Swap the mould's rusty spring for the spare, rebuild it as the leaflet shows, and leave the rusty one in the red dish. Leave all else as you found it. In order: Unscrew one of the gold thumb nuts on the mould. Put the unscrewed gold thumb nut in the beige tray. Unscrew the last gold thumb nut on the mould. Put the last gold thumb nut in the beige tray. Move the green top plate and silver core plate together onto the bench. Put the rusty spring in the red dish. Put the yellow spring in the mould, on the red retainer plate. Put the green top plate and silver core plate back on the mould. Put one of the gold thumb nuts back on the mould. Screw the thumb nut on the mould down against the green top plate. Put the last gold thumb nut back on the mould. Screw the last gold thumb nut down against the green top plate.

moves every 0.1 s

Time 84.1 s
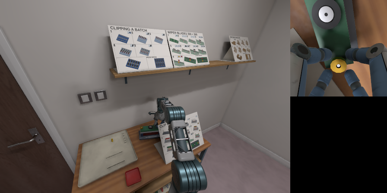C527 R534670427500600500582500558040t500470657i530500658m500529657r470500657e540586357

R500500499500553500500e500499500
R499500500500553500500
R501500500500553500500
R499500500500553500500
R499500499500554500500t500505500i494500500m500495500r506500500
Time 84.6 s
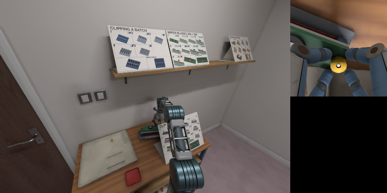C527 R534670427500600499593500464040t500470657i530500658m500529657r470500657e539585358

R500500500501554500500t500501500i498500499m500499500r502500499
R500500500500549500500t500504499i492500497m500493498r508500497e499499500
R500500500500531500500t500504500i495500500m500496500r505500500
Rt500503501i497500501m500497501r502500501
Rt500503501i498500502m500498502r501500502
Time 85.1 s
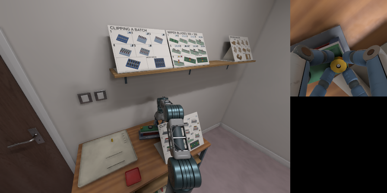C527 R534670427500600500550500413028t500476657i523500657m500523657r477500657e538584358

Rt500504501i496500501m500496501r497500501
Rt500503499i496500499m500496499r504500499
R500500500500497500500t500505497i491500495m500491495r510500496
R499500500500478500500t500507495i488500493m500488493r513500494
R499500500500457500500t500507496
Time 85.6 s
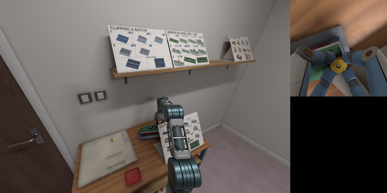C527 R534670427500600500561500420023t500479657i521500657m500521657r479500657e539584358

R500499500500448500500i488500494
R500499500500446500500t500508497i486500493m500487494r512500494
R500499500500446500500t500509496i484500492m500485493r514500493e504505499
R500498500500446500500m500484492r515500493
R500498500500446500500
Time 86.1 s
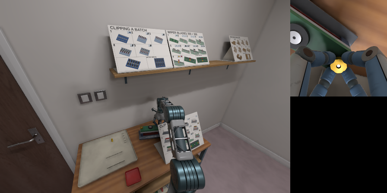C527 R534670427500600500600500507023t500479656i521500657m500521657r479500656e540586357

R500499500500446500500i484500492
R500499500500446500500
R500498500500446500500e504505499
R499498500500446500500
R500499500500446500500
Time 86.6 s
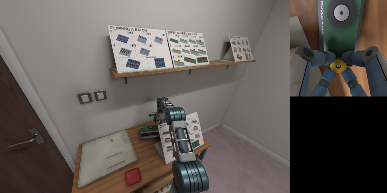C527 R534670427500600500556500583023t500479656i521500657m500521657r479500656e541588357

R500499500500446500500
R500498500500446500500
R500498500499446500500e502506500
R499499500499450500500t500507497i488500494m501488494r512500494
R500499500500470500500t500502499i496500498m500496498r504500498
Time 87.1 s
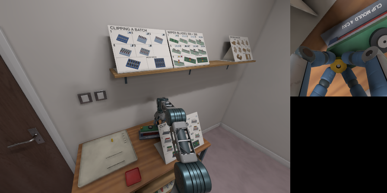C527 R534670427500600500454501589023t500479656i521500657m500521656r479500656e542590357

R500499500500496500500t500499500i501500500m500501500r499500500
R500499500500523500500t500497500i503500500m500503500r497500500
R500499500500543500500t500495500i505500500m500505500r495500500
R499500499500552500500t500493500i508500500m500508500r493500500
R500500499500554500500e500498499
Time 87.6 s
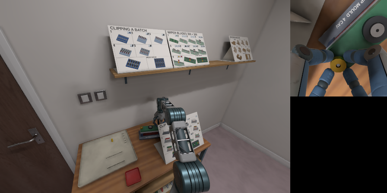C527 R534670427500600500496500600034t500473657i527500657m500526657r474500657e541588357

R500500500500554500500t500497501r496500501
R501500500500553500500m500501501
R499500500500553500500
R500500500500553500500
R500500500500553500500e499498500
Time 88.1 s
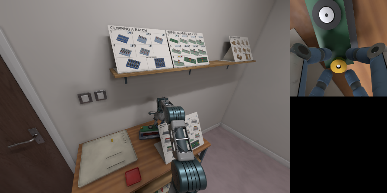C527 R534670427500600500582500558041t500470658i531500657m500530658r470500658e540586358

R500500500500554500500i499500500
R500499500500554500500
R500499500500553499500
R500500499500553499500e498498499
R500500500501553500500t500506500i495500501m500494500r506500500
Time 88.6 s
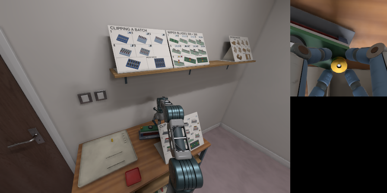C527 R534670427500600499593499463041t500470658i530500657m500530658r470500658e539585358

R501500500501553500500t500511500i489500501r511500500
R500500500500550500500t500505500i493500500m500494500r506500500
R499500500500531500500t500505500i494500500m500494500r506500500
R500500499500511500500t500503499i496500498m500496498r504500498
Rt500507497i489500495m500490495r510500495
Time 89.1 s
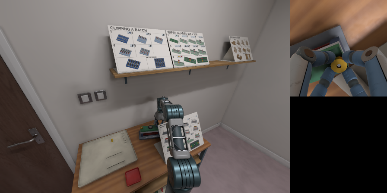C527 R534670427500600500549500413025t500478658i522500658m500523658r478500658e538583358

Rt500509496i486500493m500488494r513500494
Rt500507497i489500495m500491496r510500496
R500499500t500502499i497500499m500497499r503500499
R500498500t500498501i502500501m500502501r498500501
Rt500496500i504500500m500504500r496500500
R500500500t500499500i501500500m500501500r499500500
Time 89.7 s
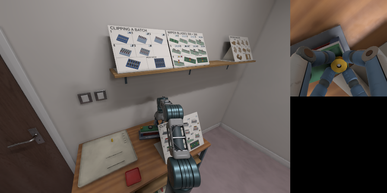C527 R534670427500600500550500413028t500477658i524500658m500524658r477500658e538583358

Rt500497500i502500500m500503500r497500500
Rt500496500i504500500m500503500r496500500
hold
Ri502500500
hold
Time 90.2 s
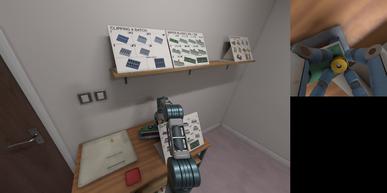C527 R534670427500600500550500413036t500473658i528500658m500527657r473500658e538583358

Rt500505500i494500499m500495500r505500500
hold
Rt500505500i494500500m500495500r505500500
Ri498500500
Rt500503499i495500498m500495498r505500498
Rt500506497i490500495m500490495r510500495
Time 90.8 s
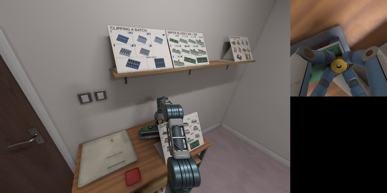C527 R534670427500600500550500413025t500478658i522500657m500522657r478500657e538583358

Rt500508496i488500494m500488494r512500494
hold
Rt500506497
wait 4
R500498499
hold
hold
R501498500500478500500
R501498500500456500500t500508496i487500493m500488494r512500494e504504499
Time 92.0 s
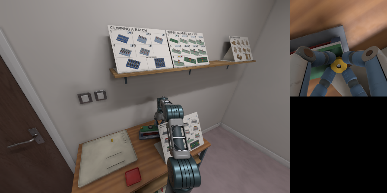C527 R534670427500600500560500420023t500479657i521500657m500521657r479500657e538584358

R500498500500447500500t500507497i488500495
R500498500500447500500t500508496i487500493m500487493r513500493
R501498500500446500500t500509496i485500493m500485493r515500493
R501498500500446500500t500510495i484500492m500484492r516500492e505505499
R501498500500446500500
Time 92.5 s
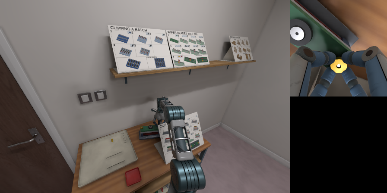C527 R534670427501600500599500516023t500480656i521500657m500521656r479500657e540586357

R501498500500446500500
R501498500500446500500
R501498500500446500500
R501498500499446500500e503506500
R501498500499446500500
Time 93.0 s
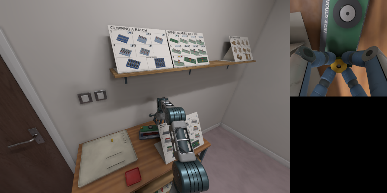C527 R534670427501600500539500592022t500480656i521500657m500521656r480500657e541587357

R501498500500446501500
R501498500500446501500
R501498500500446500500
R500497500500450500500
R500496500500468500500
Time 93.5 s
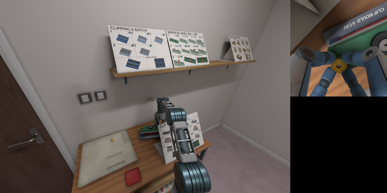C527 R534670427500600500449500586022t500480656i521500657m500521656r480500657e542589357

R500495500
hold
R500495500
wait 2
R499497500501502500500t500505498i492500496m500492496r508500496e501502499
R499498500501507500500t500501500i499500500m500501500r499500500
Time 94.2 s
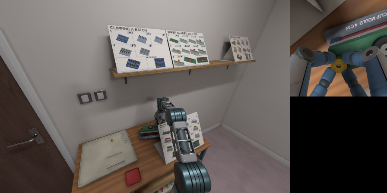C527 R534670427500600500446500584023t500479657i521500657m500521656r479500657e542589356

R499498500500526500500t500498500i502500500m500502500r498500500
R499499500500546500500t500496500i504500500m500504500r496500500
R499500499500556500500t500494499i506500499m500506500r493500500
R500500499499558500500t500493500i507500500r492500501e499499500
R500501499499558500500i504500500m500504500r495500500
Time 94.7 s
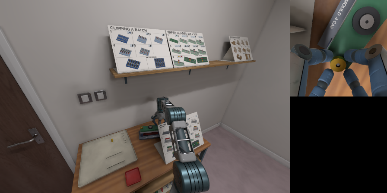C527 R534669427500600500522500598036t500472657i528500657m500527657r472500657e542587357

R501501500500557500500t500498501m500502501
R500500500500557500500
R500500499500558500500
R500500500500558500500m500501500e499498500
R500500500500557500500t500505500i496500501m500495500r504500501
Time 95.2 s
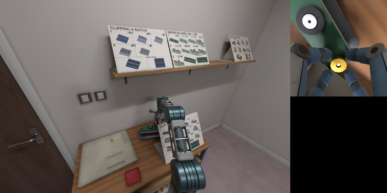C527 R534669427500600500596500528041t500470658i530500657m500529658r470500657e540586357

R500500500500557500500
R499499500500553500500t500505500i495500500m500495500r509500500
R499499499500534500500t500505500i494500500m500495500r506500500
Rt500505500i494500500m500495500r506500500
R500500500t500501499i498500499m500498499r502500499
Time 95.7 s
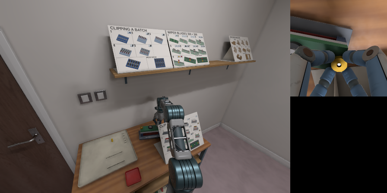C527 R534669427500600500590500457027t500478658i523500658m500523658r478500658e539584358

Rt500504497i493500496m500493496r507500496
Rt500508496i486500493m500486493r514500493
R500500500t500507497i488500494m500488494r512500494
hold
Rt500505498
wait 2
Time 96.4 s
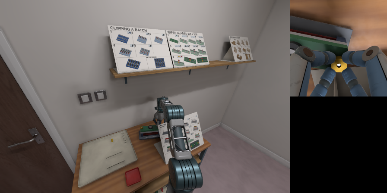C527 R534669427500600500591500458024t500479656i522500657m500522657r479500657e539584358

R500499500500477500500e503503499
R500499500500452500500
R500499500500442500500t500506498m500488495r512500495
R500500500500442500500t500507497i487500494m500486494r514500494
R500500500500442500500t500509496i485500493m500485493r515500493e504505498
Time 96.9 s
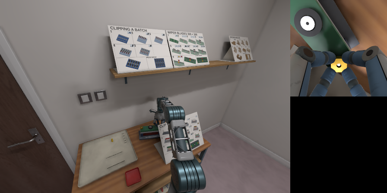C527 R534669427500600500590500543023t500479656i521500657m500521657r479500657e540586357

R500500500500442500500i484500492m500484492r516500492
R500500500500442500500
R500500500500441500500
R500499500500441500500
R500499500500442500500e503506500
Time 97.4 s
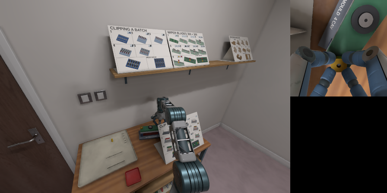C527 R534669427500600500504500600023t500479656i521500657m500521657r479500657e541587357

R499500500499442500500
R500500500500446500500
R499498501500466500500
R499496500500487500500
hold
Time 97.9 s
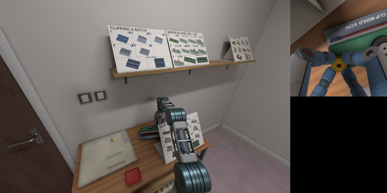C527 R534668427500600500444500583023t500479656i521500657m500521657r479500657e542589357

hold
hold
R500491500500502500500t500505498i490500496m500489496r511500495
R498482499500503500500
R491478494500506500500i490500495m500489495
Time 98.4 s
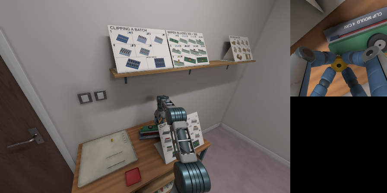C527 R533663427500600500447500585023t500479656i522500657m500522657r479500657e542587356

R483480488500511500500i489500495
R470487481500517500500t500506497i488500494m500488494r512500494e490486485
R459495474500523500500t500507496i486500493m500486493r514500493e487487482
R453501469499528500500t500508496i485500492m500485492r516500492
R451504467499532500500t500509496i484500492m500484491
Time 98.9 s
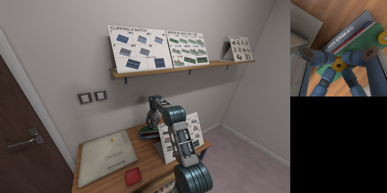C527 R514660414500600500485500599023t500479656i521500656m500521657r480500657e536580347

R451505466500535500500m500484492
R452505465500537500500
R454505463500538501500
R455505462500538501500
R456505460499538501500e486495484
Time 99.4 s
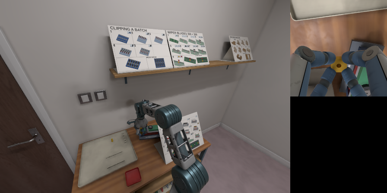C527 R489663394500600501551499586023t500479656i521500656m500521656r480500657e526573338

R457506460499538500500
R460510461500536500500
R462515463500533500500
R468523468500530501500
R474531475500527501500
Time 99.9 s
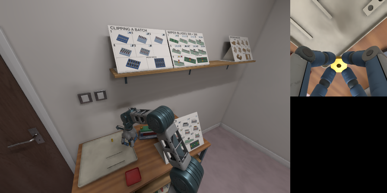C527 R469671375501600501591499540023t500479656i521500656m500521656r480500657e516572332

R482540482500525501500
R488544487500523500500
R494539493500517500500e486516507
R497531497500511501500e492516506
R500522500500506501500r517500491
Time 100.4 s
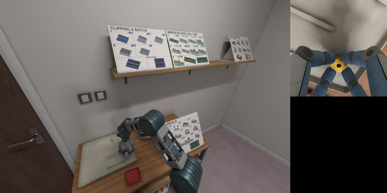C527 R464690370501600500599499511023t500479656i521500656m500521656r480500657e507579335

R501514500t500506498i488500495m500488495r513500494
R500507500t500502499i496500498m500496498r504500498
R501502500t500499500i501500500m500501500r499500500
Rt500497500i503500500m500503500r497500500
Rt500495500i505500500m500505500r495500500
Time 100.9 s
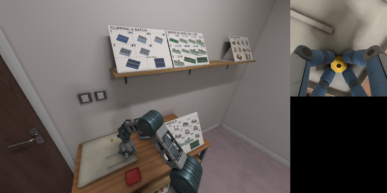C527 R464693370500600500600500509027t500478656i523500657m500523657r478500657e506581336

Rt500493500i506500500m500507500r492500500
Rt500495501
Rt500497501
hold
Ri501500501
hold
Rt500499500
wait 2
Ri501500500
R500501500
hold
